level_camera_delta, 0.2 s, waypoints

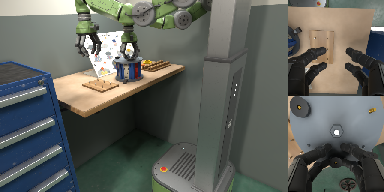R -92 237 1134, -1 100 0, 92 1 40, 17, tips 18 -16 147, 18 17 147, -18 19 146, -18 -21 146. L -277 166 947, 0 100 1, -63 1 -77, 39, tips 18 27 146, 18 -28 146, -18 -28 147, -18 28 147. Base. Camera 1179, -2 40 92, 100 4 0

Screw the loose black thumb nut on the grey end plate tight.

R510499501500558500501t500500500i500500500m500481492r500520492 L500500500t500501500i500499500m500500500r500500500 B500500500
